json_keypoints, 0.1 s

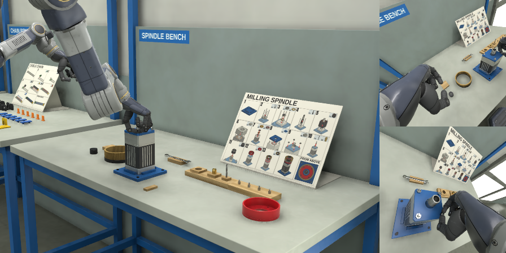R 479 -35 1008, 0 0 -100, 85 -52 0, 0, tips 17 35 106, 19 56 108, 6 43 68, -9 40 61, -21 39 55. L 462 352 1152, -8 -33 -94, -97 25 -1, 8, tips 18 -30 106, 18 -64 108, 6 -43 74, -10 -40 66, -21 -39 59. Base. Camera -478 -1222 1382, 70 68 -22, 70 -71 1
{"right": {"points": [479.4, -34.6, 1127.8, 470.6, -29.3, 1007.8, 487.7, -39.8, 1007.8], "thumb": [17.4, 34.7, 105.6], "index": [18.6, 55.8, 107.7], "middle": [6.1, 43.4, 67.8], "ring": [-9.5, 40.1, 60.6], "little": [-21.1, 39.4, 54.9]}, "left": {"points": [471.6, 391.3, 1265.3, 448.4, 355.6, 1152.3, 475.9, 348.4, 1152.5], "thumb": [17.6, -30.3, 106.4], "index": [17.8, -64.1, 108.2], "middle": [6.0, -43.5, 74.0], "ring": [-9.9, -39.9, 66.0], "little": [-21.1, -39.1, 59.3]}, "base": [0.0, 0.0, 0.000]}

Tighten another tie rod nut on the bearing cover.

{"right": {"points": [478.2, -33.3, 1126.3, 471.7, -25.2, 1006.3, 484.0, -41.4, 1006.3], "thumb": [18.4, 42.8, 101.6], "index": [20.6, 46.8, 102.7], "middle": [6.1, 43.4, 65.7], "ring": [-9.5, 41.1, 58.6], "little": [-21.1, 40.4, 52.9]}, "left": {"points": [472.0, 391.6, 1265.1, 448.7, 355.8, 1152.1, 476.4, 348.5, 1152.3], "thumb": [17.7, -30.6, 106.8], "index": [17.3, -64.2, 108.1], "middle": [5.8, -43.9, 74.0], "ring": [-10.2, -40.3, 65.4], "little": [-21.2, -38.8, 59.4]}}
